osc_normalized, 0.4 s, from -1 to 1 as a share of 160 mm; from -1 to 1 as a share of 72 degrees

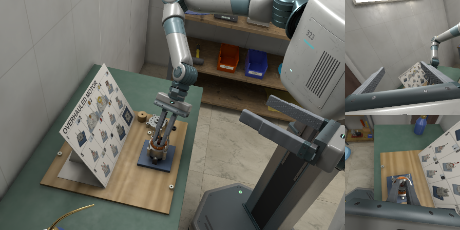R 514 -158 934, 41 37 -83, 68 -74 0, 21. L 460 188 1391, 48 -87 -7, -85 -45 -27, 128. Base. Camera 840 540 1783, -34 -65 -68, -93 35 13

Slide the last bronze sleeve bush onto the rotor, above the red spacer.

[-0.044, -0.041, 0.123, 0.000, 0.000, 0.000, 0.67, 0.000, 0.000, 0.000, 0.000, 0.000, 0.000, -1.00, 0.000, 0.000, 0.000]
